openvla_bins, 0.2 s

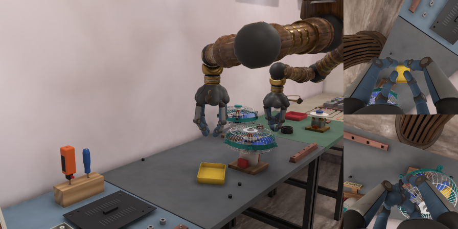R 514 63 1664, 1 97 25, -95 9 -30, 0, tips 0 20 146, 17 1 180, 0 -23 110, -14 1 179. L 149 62 1253, 1 97 24, -85 13 -51, 29, tips 0 25 179, 24 0 179, 0 -24 179, -24 0 179. Base. Camera 653, 0 -97 -24

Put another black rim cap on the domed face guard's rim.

127 129 127 128 129 128 0 128 128 128 128 128 128 128 128 128 128 128 128 129 128 128 128 128 128 39 128 128 128 128 128 128 128 128 128 128 128 128 128 128 128
